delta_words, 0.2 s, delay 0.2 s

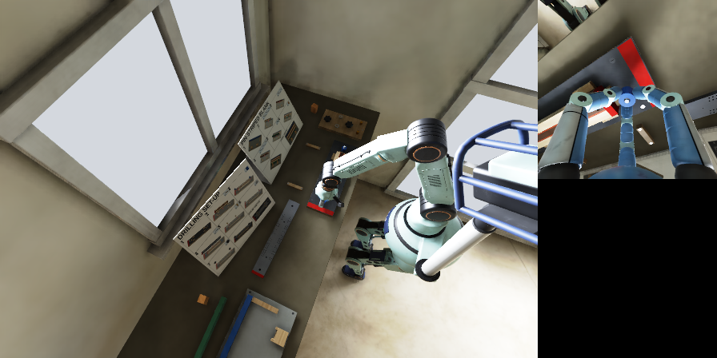R 218 1185 521, 1 100 0, -100 1 -8, 18, tips 0 -17 146, 15 8 146, -15 7 146. Base. Camera 1238, -3 88 47, 100 3 0

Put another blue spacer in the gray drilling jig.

R down 11 close 15t500510495i490493494m510492495 B500500500
